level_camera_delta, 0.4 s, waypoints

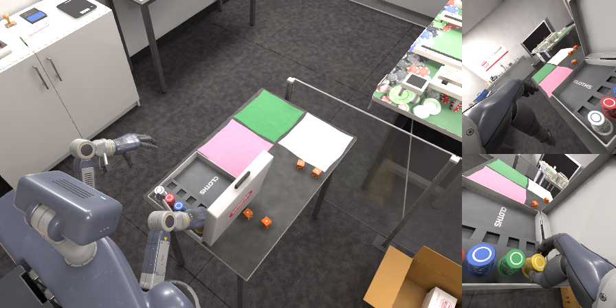R -141 1219 595, 3 99 10, 87 -8 48, 32, tips 16 22 124, 24 68 125, 6 69 125, -10 43 56, -22 41 51. L -357 1082 811, 29 94 19, -78 34 -52, 96, tips 15 12 123, 21 -106 124, 4 -106 125, -13 -107 122, -28 -104 102. Base. Camera 1284, -2 80 60, 100 2 0

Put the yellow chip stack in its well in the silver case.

R500500500500500500505t500497500i500503500m500503500r500500500l501499500 L500500500 B500500500
